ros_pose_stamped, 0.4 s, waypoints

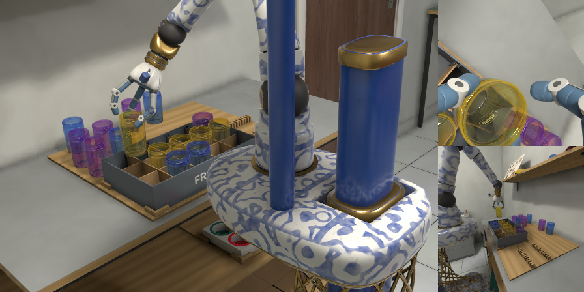R 459 169 252, 16 59 -79, 94 15 31, 62, tips 0 -43 147, 25 15 144, -38 23 146. Base. Camera -713 924 803, 66 -61 -43, -70 -72 -5
pose: {position: {x: 0.4593, y: 0.1686, z: 0.2522}, orientation: {x: -0.577, y: -0.749, z: -0.300, w: 0.124}}
gripper: {position: 0.0615}
thumb: {thumb_x: 0.0000, thumb_y: -0.0427, thumb_z: 0.1466}
index: {index_x: 0.0251, index_y: 0.0151, index_z: 0.1443}
middle: {middle_x: -0.0376, middle_y: 0.0235, middle_z: 0.1464}
base: {forward: 0.0000, left: 0.0000, turn_left: 0.000}

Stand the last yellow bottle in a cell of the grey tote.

pose: {position: {x: 0.4597, y: 0.1680, z: 0.1890}, orientation: {x: -0.579, y: -0.749, z: -0.295, w: 0.127}}
gripper: {position: 0.0465}
thumb: {thumb_x: 0.0000, thumb_y: -0.0319, thumb_z: 0.1449}
index: {index_x: 0.0254, index_y: 0.0147, index_z: 0.1444}
middle: {middle_x: -0.0271, middle_y: 0.0102, middle_z: 0.1434}
base: {forward: 0.0000, left: 0.0001, turn_left: 0.000}
